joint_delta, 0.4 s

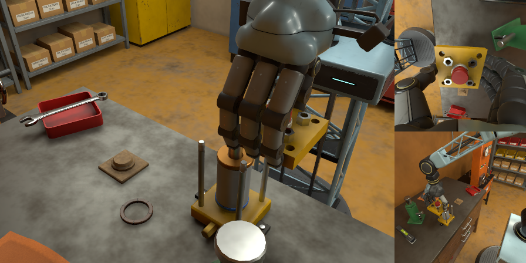R joints -9 15 10 106 -2 59 21, 621 180 1123, 0 1 -100, 100 -1 0, 97, tips 0 -62 176, 30 59 178, 0 58 178, -30 58 178. Torso joints 491. Base. Camera 1010 342 1398, -65 -49 -58, -61 79 0

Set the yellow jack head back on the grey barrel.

R563471473517511514408485t500540495i500478499m500477499r500479499 B500500500
